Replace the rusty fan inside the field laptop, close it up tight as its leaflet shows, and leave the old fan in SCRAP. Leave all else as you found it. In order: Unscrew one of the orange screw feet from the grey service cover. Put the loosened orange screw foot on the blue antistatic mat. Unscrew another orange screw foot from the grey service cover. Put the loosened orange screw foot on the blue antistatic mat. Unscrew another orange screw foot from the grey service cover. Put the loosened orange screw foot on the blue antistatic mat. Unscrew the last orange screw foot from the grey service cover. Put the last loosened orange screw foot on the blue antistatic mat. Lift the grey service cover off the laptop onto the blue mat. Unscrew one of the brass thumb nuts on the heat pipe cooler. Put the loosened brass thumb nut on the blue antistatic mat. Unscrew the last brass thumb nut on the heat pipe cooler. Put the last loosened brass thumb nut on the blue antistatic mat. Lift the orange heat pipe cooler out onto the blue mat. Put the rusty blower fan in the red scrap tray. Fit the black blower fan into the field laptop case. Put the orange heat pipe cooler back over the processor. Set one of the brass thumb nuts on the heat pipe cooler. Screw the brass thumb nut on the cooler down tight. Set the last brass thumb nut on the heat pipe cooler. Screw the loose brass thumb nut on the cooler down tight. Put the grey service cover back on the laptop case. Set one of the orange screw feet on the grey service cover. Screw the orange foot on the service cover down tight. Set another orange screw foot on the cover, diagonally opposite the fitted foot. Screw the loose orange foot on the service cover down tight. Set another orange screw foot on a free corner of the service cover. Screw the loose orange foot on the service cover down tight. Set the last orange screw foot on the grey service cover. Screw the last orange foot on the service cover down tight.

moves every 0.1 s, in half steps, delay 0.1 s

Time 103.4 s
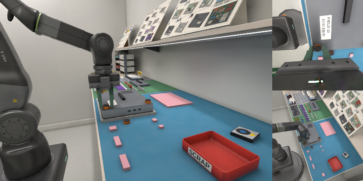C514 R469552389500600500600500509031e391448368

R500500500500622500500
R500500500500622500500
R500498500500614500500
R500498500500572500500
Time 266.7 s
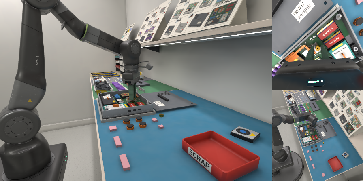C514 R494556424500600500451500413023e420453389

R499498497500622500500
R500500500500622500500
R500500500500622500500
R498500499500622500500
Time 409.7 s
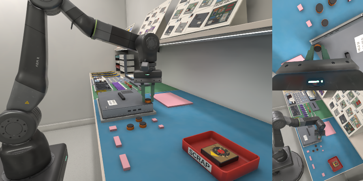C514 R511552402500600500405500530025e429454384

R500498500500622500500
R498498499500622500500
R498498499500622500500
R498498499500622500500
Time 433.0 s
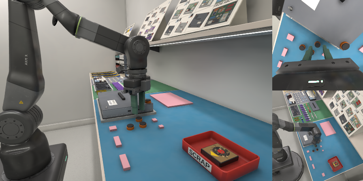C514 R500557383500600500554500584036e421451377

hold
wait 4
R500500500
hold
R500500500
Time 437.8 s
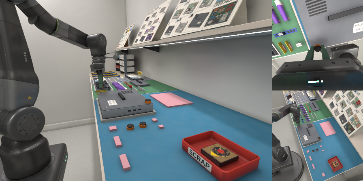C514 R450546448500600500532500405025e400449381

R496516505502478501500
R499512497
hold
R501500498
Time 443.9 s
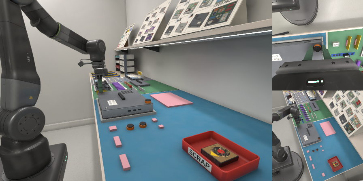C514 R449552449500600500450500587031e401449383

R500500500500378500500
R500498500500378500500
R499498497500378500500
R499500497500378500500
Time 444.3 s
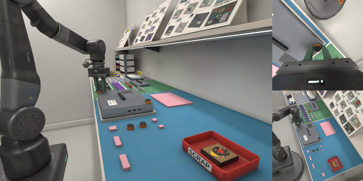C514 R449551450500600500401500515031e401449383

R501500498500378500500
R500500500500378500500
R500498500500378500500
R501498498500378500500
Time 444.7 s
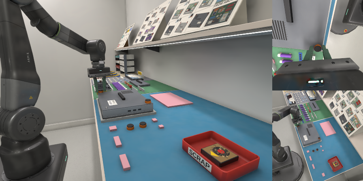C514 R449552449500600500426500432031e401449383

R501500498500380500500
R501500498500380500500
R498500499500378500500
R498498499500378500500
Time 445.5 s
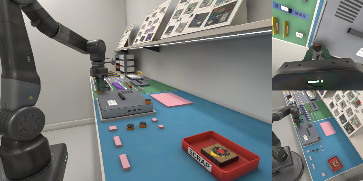C514 R449552449500600499578500438031e401449383

hold
hold
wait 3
R501500496
hold
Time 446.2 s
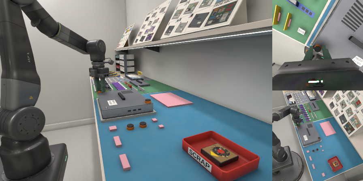C514 R449552450500600499581500442031e401449383

hold
hold
R498498499502506501489
R498498499502520501500
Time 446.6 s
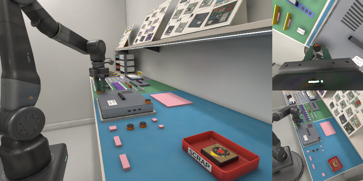C514 R449552449500600500580500440031e401449383

R501498498500560500500
R501500498500598500500
R501500498500618500500
R501500498500622500500
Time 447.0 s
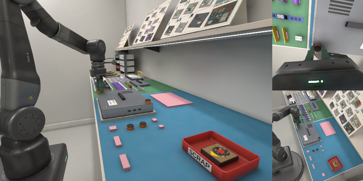C514 R449552449500600500531500405024e401449383

R501500498500622500500
R501500498500622500500
R501500498500622500500
R501500498500622500500
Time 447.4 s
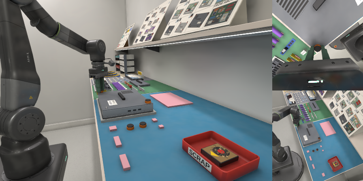C514 R449552449500600500445500416024e401449383

R501500496500622500500
R501500496500622500500
R501500496500622500500
R501500496500622500500
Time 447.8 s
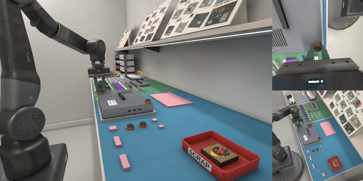C514 R449552449500600501400500490024e401449383

R501500498500622500500
R501500498500622500500
R501500498500622500500
R501500498500622500500
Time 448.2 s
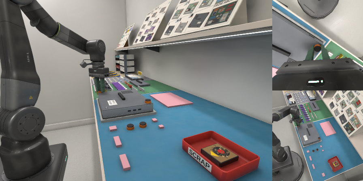C514 R449552449500600500430500572024e401449383

R501500498500622500500
R501500498500622500500
R501500498500622500500
R501500498500622500500
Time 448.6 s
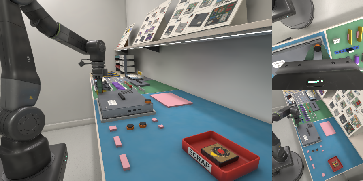C514 R449552449500600500512500599024e401449383

R501500498500622500500
R501500498500622500500
R501500498500622500500
R501500498500622500500
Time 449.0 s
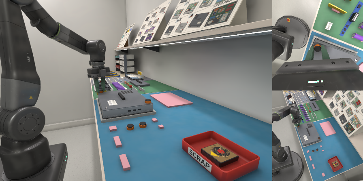C514 R449552449500600500585500552024e401449383

R501500498500622500500
R501500498500614500500
R501500498501574498500
hold
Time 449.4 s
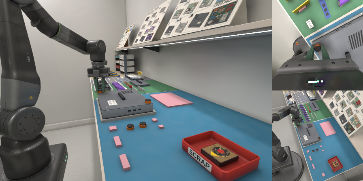C514 R449552449500600500598500480024e401449383

R501500498500504500500
hold
R501500498500498500510
R501500498500494500507
R501500498500482500500
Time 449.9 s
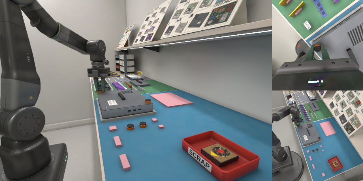C514 R449552449500600500598500479024e401449383

R501500498500442500500
R501500498500402500500
R501500498500382500500
R500500500500378500500
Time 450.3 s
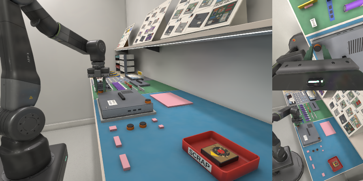C514 R449552449500600500596500529031e401449383

R500498500500378500500
R500498500500378500500
R499498497500378500500
R499500497500378500500
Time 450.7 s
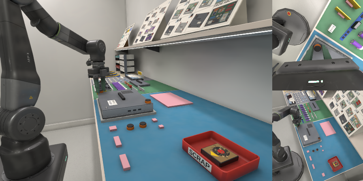C514 R449552449500600500537500593031e401449383

R501500498500378500500
R500500500500378500500
R500498500500378500500
R501498498500378500500
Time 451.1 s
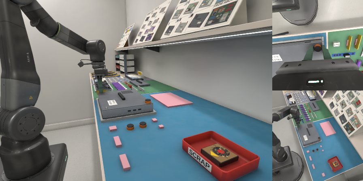C514 R449552449500600500451500587031e401449383

R501500498500378500500
R501500498500378500500
R500500500498378499500
R500498500498378499500
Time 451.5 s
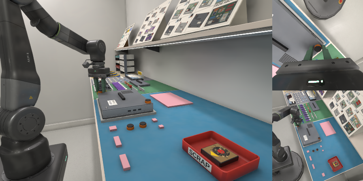C514 R449552449500600500401500516031e401449383

R498500499500378500500
R499500497500378500500
R501500498500378500500
R501498498500378500500
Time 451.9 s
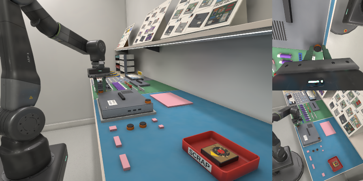C514 R449552449500600500426500433031e401449383

R501498498500378500500
R501498498500378500500
R500500500500378500500
R500500500500378500500
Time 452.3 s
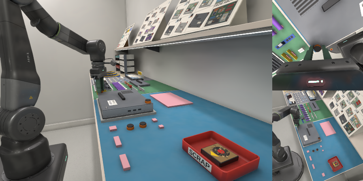C514 R449552449500600500506500400031e401449383

R501500498500378500500
R501500498500386500500
R501498498502428501500
R498498499
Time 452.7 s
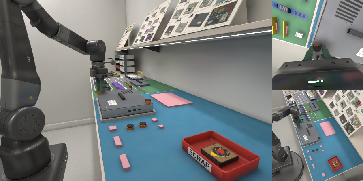C514 R449552449500600500578500438031e401449383

R498500499500496500500
hold
R501500498500502500489
R501498498500506500500
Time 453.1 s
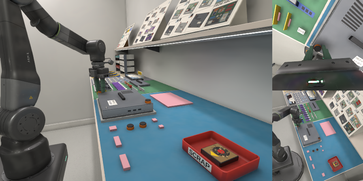C514 R449552449500600500581500442031e401449383

R501498498500518500500
R500500500500558500500
R501500498500598500500
R501500498500618500500
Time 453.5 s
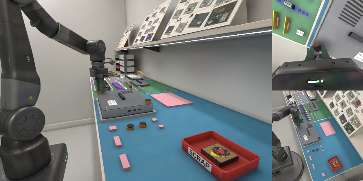C514 R449552449500600500561500420024e401449383

R501500498500622500500
R501500498500622500500
R501500498500622500500
R501500498500622500500
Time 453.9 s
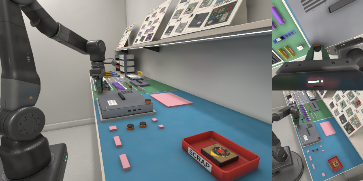C514 R449552449500600500476500403024e401449383

R501500498500622500500
R501500496500622500500
R501500496500622500500
R501500496500622500500
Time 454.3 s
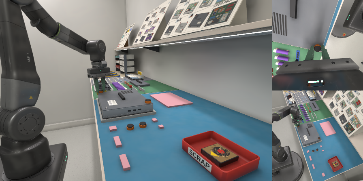C514 R449552449500600500409500458024e401449383

R501500498500622500500
R501500498500622500500
R501500498500622500500
R501500498500624500500
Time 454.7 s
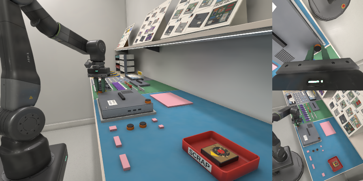C514 R449552449500600500410500544024e401449383

R501500498500624500500
R501500498500622500500
R501500498500622500500
R501500498500622500500
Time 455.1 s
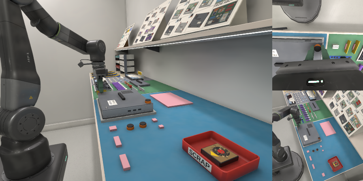C514 R449552449500600500479500598024e401449383

R501500498500622500500
R501500498500622500500
R501500498500622500500
R501500498500622500500
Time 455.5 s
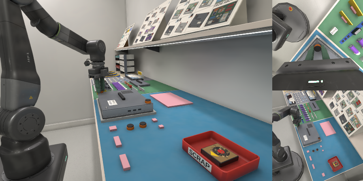C514 R449552449500600500563500577024e401449383

R501500498500622500500
R501500498500622500500
R501500498500614500500
R501500498500572500500
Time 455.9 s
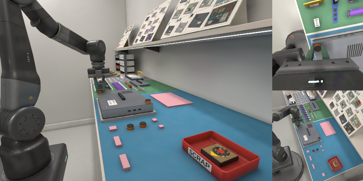C514 R449552449500600500600500500024e401449383

R501500498500528500500
hold
hold
R501500498500492500510
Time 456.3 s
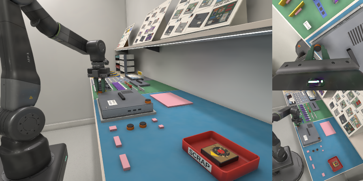C514 R449552449500600500597500478024e401449383

R501500498500480500507
R501500498500442500500
R501500498500402500500
R501500498500382500500
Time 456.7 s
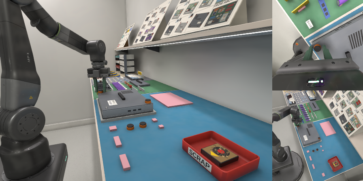C514 R449552449500600500600500507034e401449383

R500500500500378500500
R500500500500378500500
R498498499500378500500
R499498497500378500500
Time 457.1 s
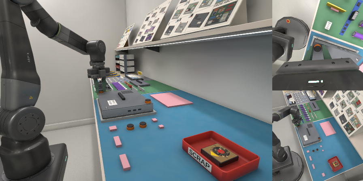C514 R449552449500600500557500582031e401449383

R501500498500378500500
R501500498500378500500
R501500498500378500500
R501498498500378500500
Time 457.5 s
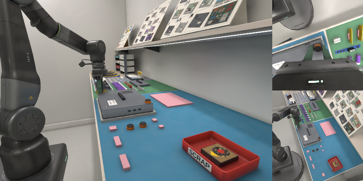C514 R449552449500600500471500596031e401449383

R500500500498378499500
R500500500498378499500
R498500499500378500500
R501498498500378500500
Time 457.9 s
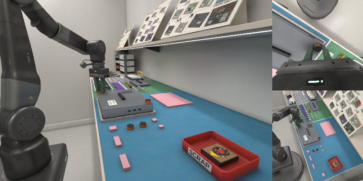C514 R449552449500600500407500537031e401449383

R501498498500378500500
R501500498500378500500
R500500500500378500500
R500498500500378500500
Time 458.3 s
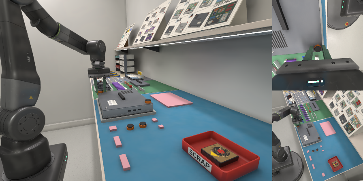C514 R449552449500600500413500451031e401449383

R499498497500378500500
R499500497500378500500
R501500498500378500500
R500500500500378500500
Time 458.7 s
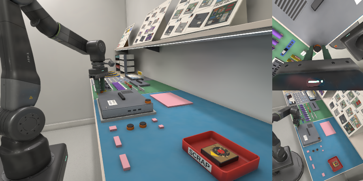C514 R449552449500600500484500401031e401449383

R500498500500378500500
R500498500500378500500
R501500498500386500500
R501500498500428500500
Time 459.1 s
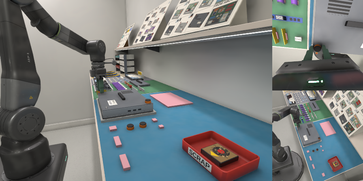C514 R449552449500600500567500426031e401449383

hold
R501498498500496500500
hold
hold
